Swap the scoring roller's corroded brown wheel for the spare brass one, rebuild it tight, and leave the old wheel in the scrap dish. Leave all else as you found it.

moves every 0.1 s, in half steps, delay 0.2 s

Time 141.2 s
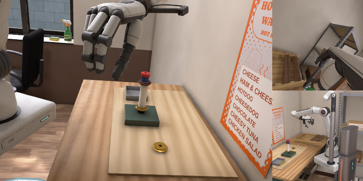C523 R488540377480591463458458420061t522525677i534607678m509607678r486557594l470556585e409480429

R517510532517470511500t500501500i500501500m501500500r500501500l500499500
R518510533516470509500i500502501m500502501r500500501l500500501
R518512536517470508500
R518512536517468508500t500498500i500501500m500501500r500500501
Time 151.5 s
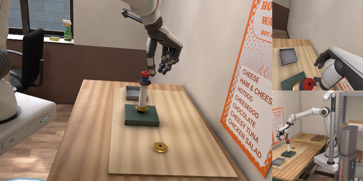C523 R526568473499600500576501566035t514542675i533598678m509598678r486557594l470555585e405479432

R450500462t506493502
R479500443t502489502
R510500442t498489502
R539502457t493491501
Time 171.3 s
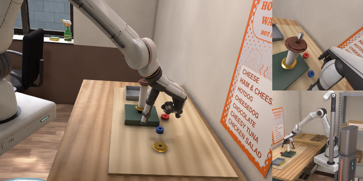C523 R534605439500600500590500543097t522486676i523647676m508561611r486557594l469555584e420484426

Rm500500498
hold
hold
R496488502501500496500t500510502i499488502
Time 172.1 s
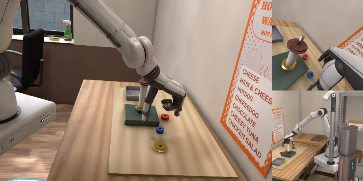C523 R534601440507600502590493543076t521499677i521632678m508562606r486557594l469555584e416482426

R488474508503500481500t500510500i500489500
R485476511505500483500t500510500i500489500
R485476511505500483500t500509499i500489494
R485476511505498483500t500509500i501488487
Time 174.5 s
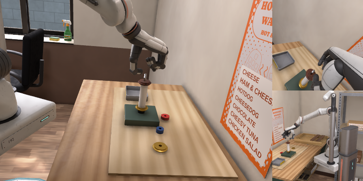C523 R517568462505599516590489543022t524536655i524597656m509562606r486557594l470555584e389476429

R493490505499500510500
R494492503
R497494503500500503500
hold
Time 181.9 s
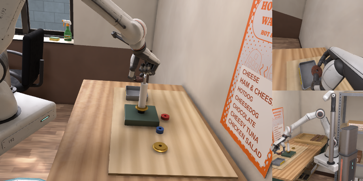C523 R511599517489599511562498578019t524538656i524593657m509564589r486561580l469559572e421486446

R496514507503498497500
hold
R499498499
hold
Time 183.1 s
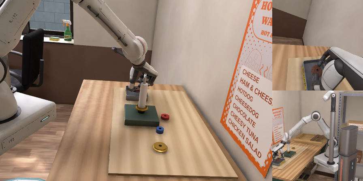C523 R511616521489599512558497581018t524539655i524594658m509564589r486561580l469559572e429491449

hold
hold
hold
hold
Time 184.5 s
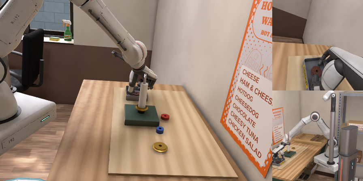C523 R512613521490599513559496581023t524536655i524598657m509563595r486560583l468559575e426489448

R493396478519508474500m499499506r500498505l500500504
R497400468519510471500m499499504l500501504
R501404457519510471500m500500502r500500503l500500503
R501410449519510471500
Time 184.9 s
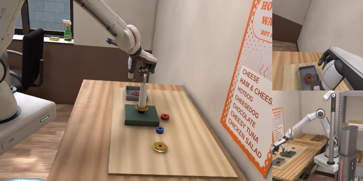C523 R512591518508597523561477576022t524536655i524598657m509562604r486556590l469556582e408480439

R503416438517510470500r500501502l501499501
R506424429514510470500
R510434422511510470500
R511442415511510470500
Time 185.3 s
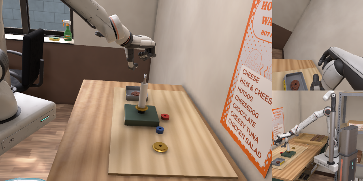C523 R513571506532588534558453567022t524536655i524598657m509562605r486557593l470555584e392476431

R513454409509512473500
R516462403505512477500
R517470402499512483500
R517480399495512487500
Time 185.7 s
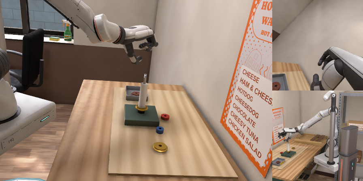C523 R517558488553576537551436558022t524536655i524598657m509562606r486557593l470555584e382476428

R520492399494514495500
R521500397493514499500
R523508396492514506500
R523518399491514513500
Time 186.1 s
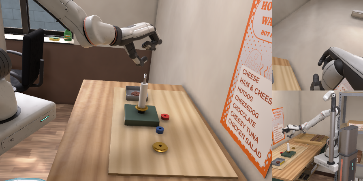C523 R521554465562572530551434555022t524536655i524598657m509562606r486557593l470555584e379476429

R523528401491512519500
R523538404491512524500
R523548410493512531500
R522558414494512536500
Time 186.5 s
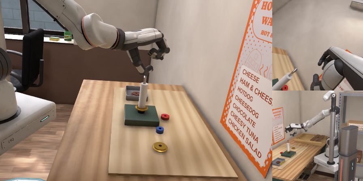C523 R526559443556580520562443554022t524536655i524598657m509562606r486557593l470555584e385476428

R521568424496512534500
R518574433497512533500
R516582444499512534500
R514590453501510534500
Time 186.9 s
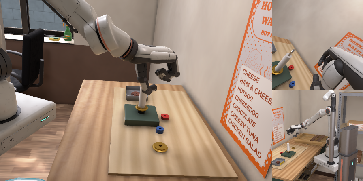C523 R529574425535592514579462549022t524536655i524598657m509562606r486557593l470555584e399478423

R511596464503510532500
R510596474503510532500
R508578486501508525500
R503556494499506518500
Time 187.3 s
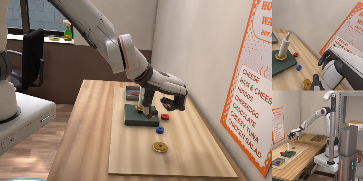C523 R531595415511598515589484542022t524536655i524598657m509562606r486557593l470555584e417484416

R499532499499504510500
R499518499500502506500
R499508499500502503500
R500506500
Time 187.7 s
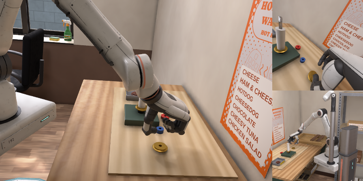C523 R532606414498599516592495538022t524536655i524598657m509562606r486557593l470555584e424487414

R499500501
hold
hold
hold
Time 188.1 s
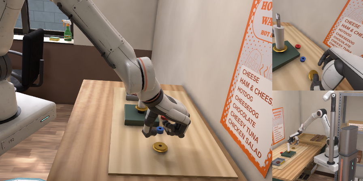C523 R532608414497599516593496538022t524536655i524598657m509562606r486557593l470555584e425488414

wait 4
R497518497
R497538494
R497548494
R498544496
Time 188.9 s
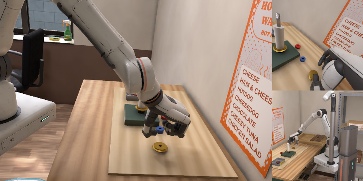C523 R532610414497599516593496538022t524536655i524598657m509562606r486557593l470555584e427489413

R497534497
R497520500
R497508500
hold
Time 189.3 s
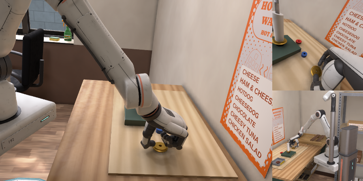C523 R532619413497599516593496538022t524536655i524598657m509562606r486557593l470555584e431492412

hold
R497500500
hold
R499502501
Rt499500500
hold
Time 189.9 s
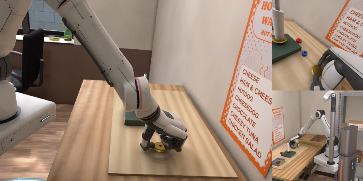C523 R532620413497599516593496538022t524536655i524598657m509562606r486557593l470555584e431492412

R499500499
Rt500502500i500497500
R499498499t500505500i500494500
R497496500
Ri500500499
R497496500t500502499i501495498m500500499
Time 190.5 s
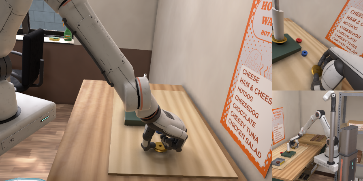C523 R532620413497599516593496538018t524539655i524595658m509562605r486557593l470555584e431492412

Rt501511495i502486494m500500496r500501497l500501497
Rt502519492i504478490m500499495r500500496l501500496
Rt502522490i504478489m500500495r500500496l501501496
Rt502524490i504477489m500500495r500500496l501501496
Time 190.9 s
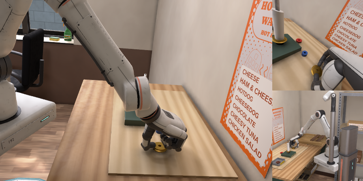C523 R532620413497599516593496538018t524538655i524594657m509562602r486557591l470556582e431492412

Rm500500496r500500496
Rm500500496r500501496l500501497
Rm500500496r500501496l500501497
Rm500500496r499501496l500501497
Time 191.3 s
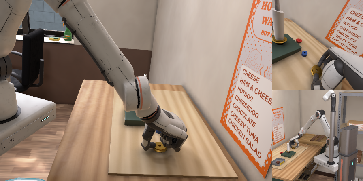C523 R532620413497599516593496538018t524538655i524594657m509562596r486557586l470557578e431492412

Rm500500496r499501496l500501497
hold
Rm500502498r500502498l500501498
hold
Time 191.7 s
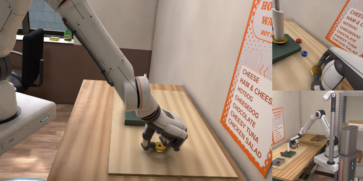C523 R532620413497599516593496538018t524538655i524593657m509562591r486559581l469559573e431492412

hold
R497496500m500501499r499502499
R497492500
R499484499
R499474501
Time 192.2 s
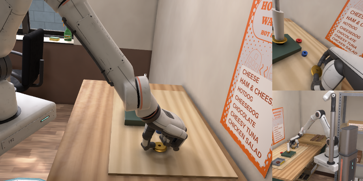C523 R532620413497599516593496538019t524538656i524593657m509564589r485561580l469559572e430492412

R496448510
R492422523499498501500
R489412539
R486414550500498500500
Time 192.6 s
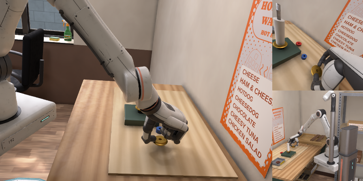C523 R531609415497599516592496538019t524538656i524593657m509564589r485561580l469559572e425488415

R485416557
R484420562501496501500
R483422566
R483424566
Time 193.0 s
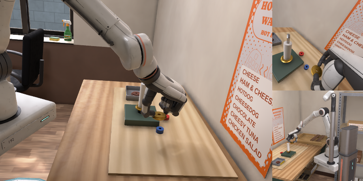C523 R528591428497599516592496539019t524538656i524593657m509564589r485561580l469559572e413481421

R482424567500498500500t502525488
R482428570
R482430573501496501500
R482434570
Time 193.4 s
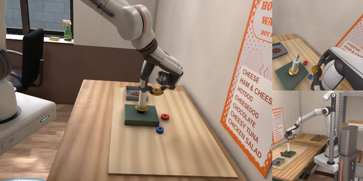C523 R525575443497599515591496540019t524538656i524593657m509564589r485561580l469559572e402478426

R482440567
R483450563501498501500
R488470546
R493488526
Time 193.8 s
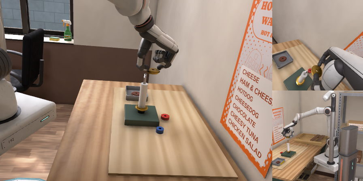C523 R521562459496599515591497542019t524538656i524593657m509564589r485561580l469559572e395477429

R496496510
R497498503
hold
R497498500
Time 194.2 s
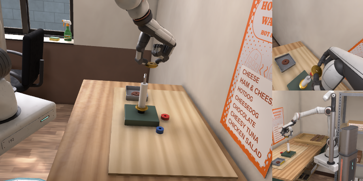C523 R521561463496599516591497542019t524538656i524593657m509564589r485561580l469559572e395477429

hold
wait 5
R479516499
R465532500
R472530501
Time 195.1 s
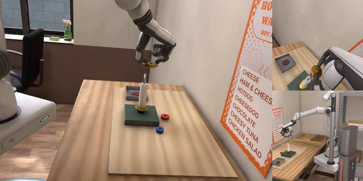C523 R520561463496599516591497542019t524539655i524593657m509564589r485561580l469559572e394477429

R490518499
R497514497
R499510499
R499506499
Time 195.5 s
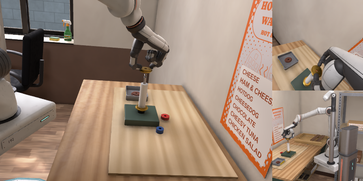C523 R516568463496599516591497542019t524539656i524593657m509564589r485561580l469559572e392476429

R499504499i504478490
R497502497
hold
hold
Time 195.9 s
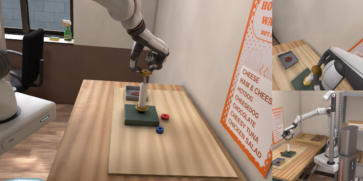C523 R516570463496599516591497542019t524539655i524594658m509564589r485561580l469559572e393477429

hold
R499500499
R499506499
R497518500
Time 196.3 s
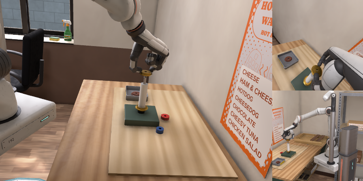C523 R516570463496599516591497542018t524540655i524594658m509564589r485561580l469559572e393477429

R497528500t502523489i504476488
R499532499
R497534497
R499522499
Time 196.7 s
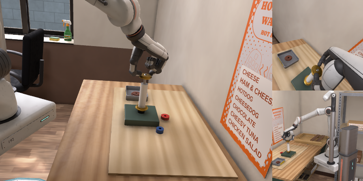C523 R516576463496599516591497542018t524539655i524594658m509564589r485561580l469559572e395477429

R499508499
hold
R496498499
hold
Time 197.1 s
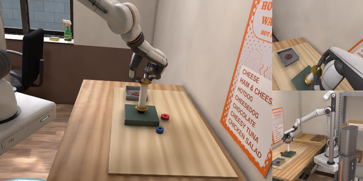C523 R516579463496599516591497542018t524539655i524594658m509564589r485561580l469559572e396477429

hold
Rt502518493i504481492
R499496499t500506498i501493498
Rt500499500i500501500
Rt500498500
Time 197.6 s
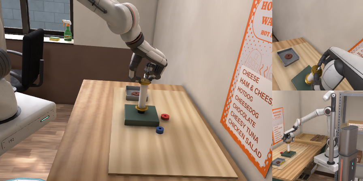C523 R516579463496599516591497542018t524539655i524594658m509564589r485561580l469559572e396477429

Rt500497500i500503500
R499494499t499495500i499505499m500499503r500499502l500499502
R497474497t499495500i499506499m500498509r501496505l501497504
R497454497i500503499m500497511r500497509l501497508
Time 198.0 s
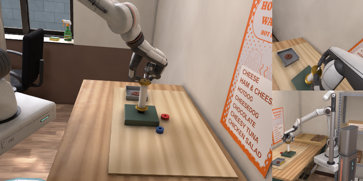C523 R516579463496599516591497542023t524536655i524597658m509564590r485561580l469559573e396477429

R499444499i500501499m500499510r500500506l501499505
R499450499m500500507r500500504l501500503
R499470499r500500503l501500502
R499490499r500500503l500500502
